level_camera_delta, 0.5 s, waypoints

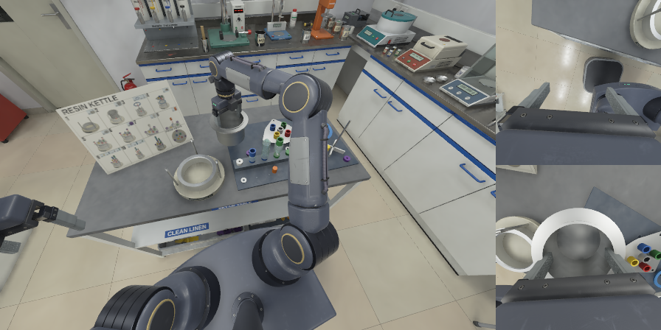R -80 472 561, 0 100 0, 71 0 70, 101. L -426 372 77, 0 100 0, 93 0 37, 110. Base. Head -22 55. Camera 658, 0 82 57, 100 0 0

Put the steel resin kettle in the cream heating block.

R434433416500484500509 L499501500 B500500500
